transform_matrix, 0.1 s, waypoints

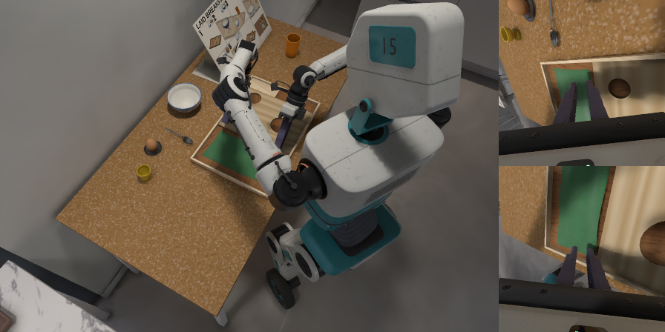R 310 80 76, -29 48 -83, 43 -71 -56, 20. L 503 185 77, -30 48 -83, 44 -70 -56, 20. Base. Camera -221 526 1116, 42 -26 -87, -50 -87 2
right matrix: 0.854 0.433 -0.288 0.310 0.520 -0.705 0.482 0.080 0.006 -0.561 -0.828 0.076; gripper: 0.020
left matrix: 0.849 0.438 -0.296 0.503 0.528 -0.703 0.476 0.185 0.000 -0.560 -0.829 0.077; gripper: 0.020
base: 0.000 0.000 0.000

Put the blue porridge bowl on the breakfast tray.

right matrix: 0.879 0.431 -0.204 0.329 0.477 -0.795 0.376 0.034 0.000 -0.428 -0.904 0.126
left matrix: 0.828 0.517 -0.218 0.531 0.561 -0.764 0.319 0.192 -0.002 -0.386 -0.922 0.127; gripper: 0.033
